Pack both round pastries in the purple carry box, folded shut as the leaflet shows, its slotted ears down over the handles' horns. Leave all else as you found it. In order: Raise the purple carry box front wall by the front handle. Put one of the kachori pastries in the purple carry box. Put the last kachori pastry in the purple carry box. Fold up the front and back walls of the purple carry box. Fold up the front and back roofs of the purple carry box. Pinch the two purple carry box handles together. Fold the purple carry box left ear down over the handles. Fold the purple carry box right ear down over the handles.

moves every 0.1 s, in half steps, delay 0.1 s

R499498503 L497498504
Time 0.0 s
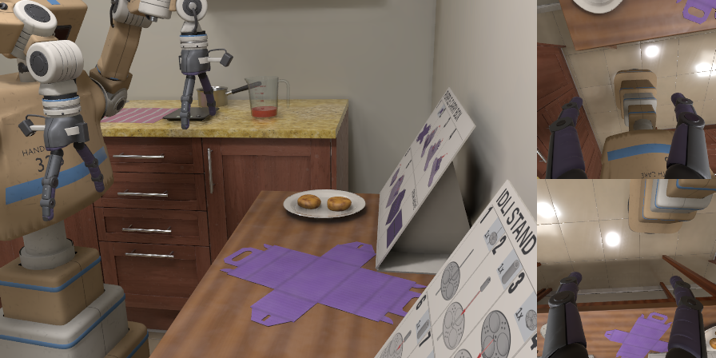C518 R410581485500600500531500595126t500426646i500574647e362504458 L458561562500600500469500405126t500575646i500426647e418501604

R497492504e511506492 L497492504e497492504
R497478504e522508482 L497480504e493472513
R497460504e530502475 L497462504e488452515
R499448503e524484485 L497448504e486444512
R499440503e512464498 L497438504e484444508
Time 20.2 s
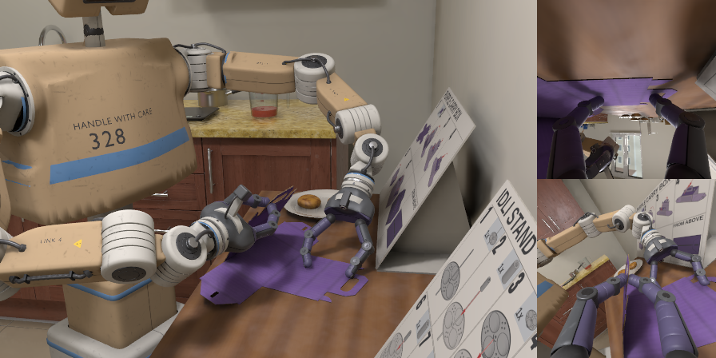C518 R493584475553501585571553454000t500495646i500508646e398581422 L522614479460569439584501446071t500544646i500457647e523542571

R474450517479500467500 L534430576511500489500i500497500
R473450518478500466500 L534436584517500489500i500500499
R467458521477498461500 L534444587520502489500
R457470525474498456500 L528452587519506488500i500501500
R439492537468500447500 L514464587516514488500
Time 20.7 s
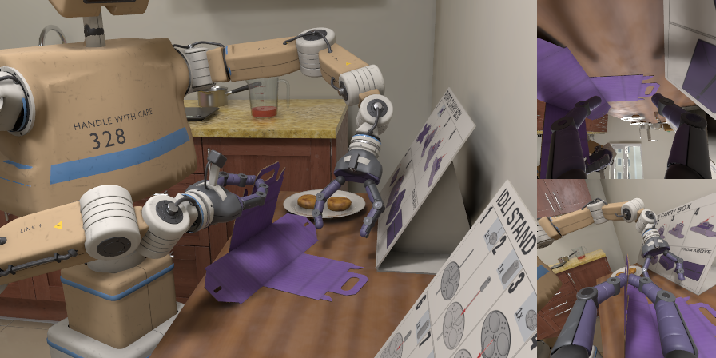C518 R487574479553502584582522447000t500495646i500508646e392580419 L530600497467578447584500446074t500545646i500455646e525526584

R421514548464500440500 L497478589514522489500
R413538554463500439500 L483490589510530490500
R417554552463498439500 L477496589510534490500
R426566547464498443500 L473498590510536490500
R437568539468498447500e445514512 L472498589509536492500e495490532
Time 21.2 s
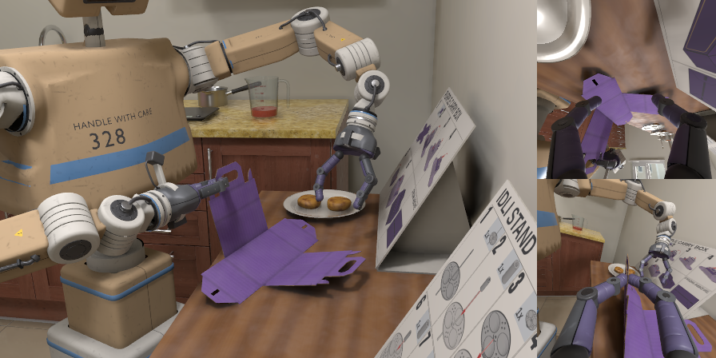C518 R466584493555502584576457451000t500495646i500508646e373586421 L528597522465587464568497426074t500545646i500455647e523517595

R456554526475500460500 L470498587507536490500e495496535
R473540518482500473500 L472500589507536490500e494496534
R484522510 L473498590510538490500e494496534
R493506504497498494500 L472500589509538492500e494500531
L472500586509536492500e492500535
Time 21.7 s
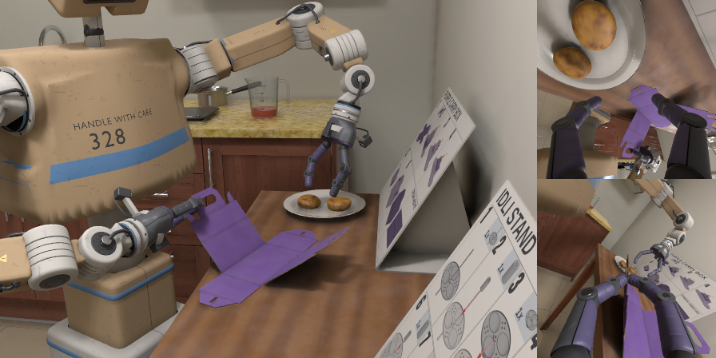C518 R460593497555501584565436459000t500495646i500508646e366588423 L523597543464591479544497410074t500545646i500455647e522516606

R500498500500500500500 L473506582509534492500e491496531
L478528563507526493500
L485548542506518494500
L491538522503510497500
hold
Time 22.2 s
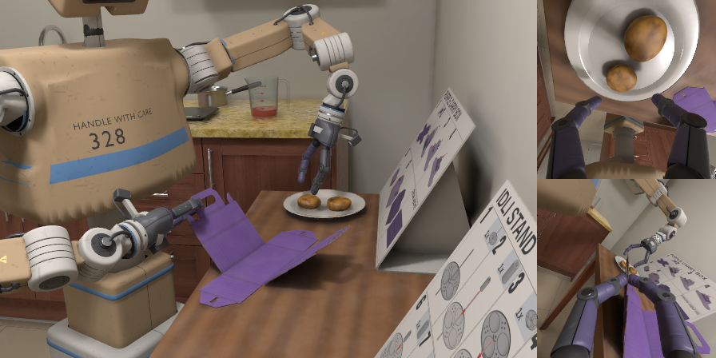C518 R460593497555501584565436459000t500495646i500508646e366588423 L518605559467594492522500403074t500545646i500455647e521519612

hold
hold
hold
Rt500506498i500490496 L500522503500498500500t500495500i500506500
R497496500t500502499i500497498 L501542504t500488500i500512500
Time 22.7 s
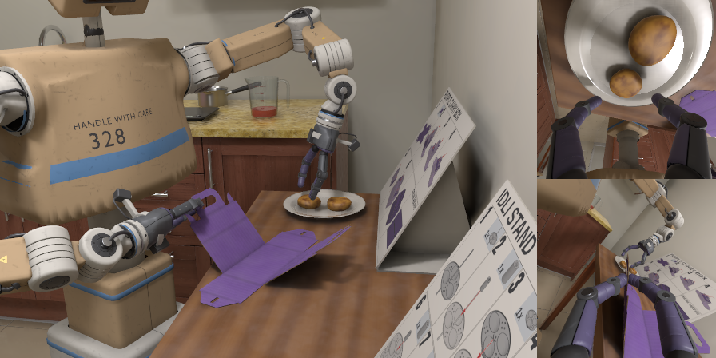C518 R460593497555501584565436459000t500495646i500508646e366588423 L518607560467594492522500402073t500545646i500456647e521520612

Rt500499500i500501500 L501540504500498500500e509528494
Rt500497500i500503500 L500522503t500488500i500512500e506524497
R499496501t500495500i500505500 Lt500488500i500512500
R494496494t500481500i500517500 L497500500t500498499i500503499
R475498463501498501500t500472500i500527500 Lt500498499i500504499
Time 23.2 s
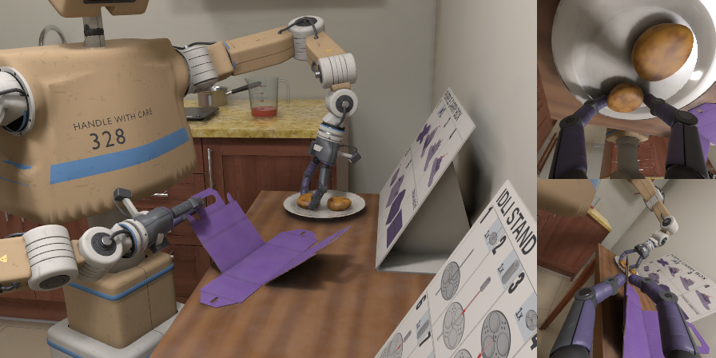C518 R460592496555501584565436459010t500487646i500514647e366587422 L518613560467594492523500403048t500532647i500468647e522524612

R457500427501498504500t500465500i500535500
R456502412503500514500t500463500i500539500
R469504419505502523500t500462500i500540500 L497496500i500503499
R485506439507502527500t500473500i500527500 L499490501t500497499i500505499
R496506456504502527500i500517499 L499478499500498500500
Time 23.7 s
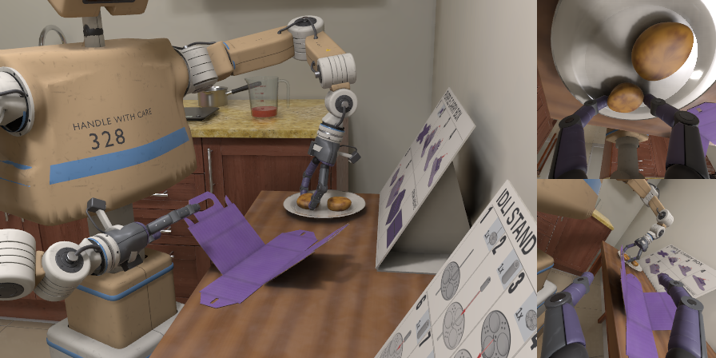C518 R452594478555506583573447456119t500432647i500568648e356577416 L518612560467594492523500403047t500532646i500469646e522524612

R503506466502504528500t500493499i500506499 L496450490500494500500t500497500i500504500
R508508468505504531500t500495499 L493428479500490500500i500503500
R510510468505504534500t500497499 L488438459500480500500t500498500i500503500
R512510469505504537500t500500499 L484468440500472500500t500497500i500503500
R515510472504506535500t500501500 L481492426501466501500t500496500i500504500
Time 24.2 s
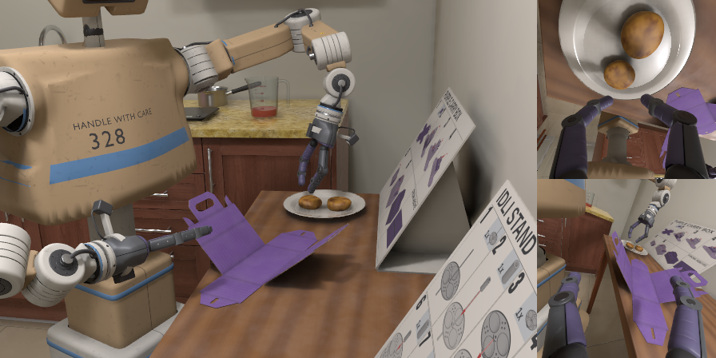C518 R454597468554520582584475451126t500425646i500574647e359573414 L516600550469594487538500408037t500527646i500474646e521519611

R513508479502504525500 L484498435500468500500t500496501
R506504489501502513500 L489498463t500499500i500501500
Lt500498500i500504500
Li500501500
Lt500497500i500503500
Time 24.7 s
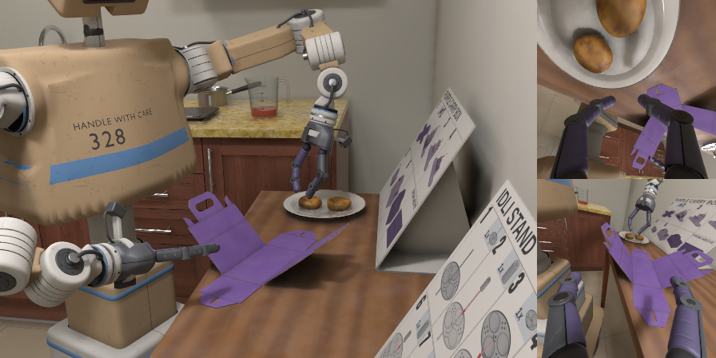C518 R456599466553523582585482450126t500425646i500574647e361573413 L514601543471594483548500412030t500524646i500478646e522520607

R503500497500500506500 L500498508500504500500t500498500i500501500
R516510488502504523500 L507502527500514500500t500506501i500494501
R530522482502506534500 L513504548500522500500t500517501i500483501
R551532490500504528500 L516506557500526500500t500522500i500477500
R568540501494502517500 L513510554500526500500
